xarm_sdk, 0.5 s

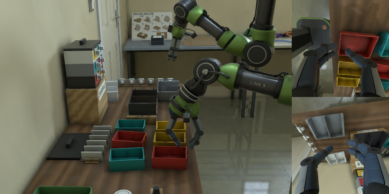R 411 -424 216, 25 1 -97, 2 100 1, 36, tips 0 -27 145, 12 26 146, -12 26 146. L 384 125 73, -5 1 -100, 100 -6 -5, 22, tips 0 20 145, 12 -19 146, -12 -19 146. Base. Camera 446 982 542, 6 -94 -35, -100 -5 -3
right.set_servo_cartesian([411.4, -423.6, 216.4, 179.3, 14.3, 178.8])
right.set_gripper_position(241)
right.move_thumb(0.0, -26.7, 145.5)
right.move_index(11.5, 26.2, 146.3)
right.move_middle(-11.5, 26.2, 146.3)
left.set_servo_cartesian([383.9, 124.6, 72.9, -177.4, -0.3, 86.6])
left.set_gripper_position(148)
left.move_thumb(0.0, 20.2, 145.3)
left.move_index(11.5, -18.8, 146.5)
left.move_middle(-11.5, -18.8, 146.5)
base.move(0.0, 0.0, 0.0)

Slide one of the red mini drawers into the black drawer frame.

right.set_servo_cartesian([411.2, -424.0, 216.1, 179.6, 14.5, 178.9])
right.set_gripper_position(244)
right.move_thumb(0.0, -27.3, 145.1)
right.move_index(11.5, 26.3, 146.3)
right.move_middle(-11.5, 26.3, 146.2)
left.set_servo_cartesian([380.9, 126.7, 57.4, -177.3, 0.3, 86.6])
left.set_gripper_position(150)
left.move_thumb(0.0, 20.4, 145.4)
left.move_index(11.5, -19.1, 146.6)
left.move_middle(-11.5, -19.1, 146.6)
